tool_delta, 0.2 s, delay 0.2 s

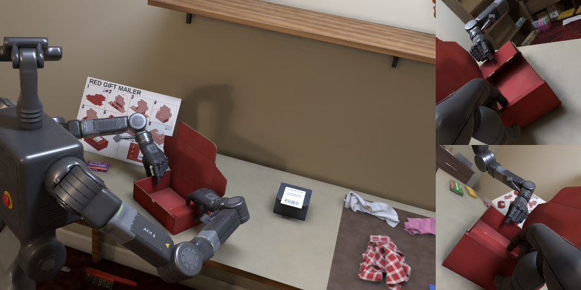R 38 1054 1433, -32 86 39, -56 -50 66, 30, tips 15 16 124, 15 78 125, 6 45 70, -10 41 62, -22 40 56. L -114 1062 1608, 14 98 -12, -64 19 74, 13, tips 15 -27 124, 15 -67 125, 7 -43 73, -10 -40 66, -21 -39 59. Base. Camera 1114, 6 48 87, 99 -12 0

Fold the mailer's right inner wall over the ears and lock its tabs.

R500495499511500501480t501510499i501493499m500499501r500500500l500500500 L503505515498502500501t500500500i500500500m500500508r500500500l500500500 B500500500
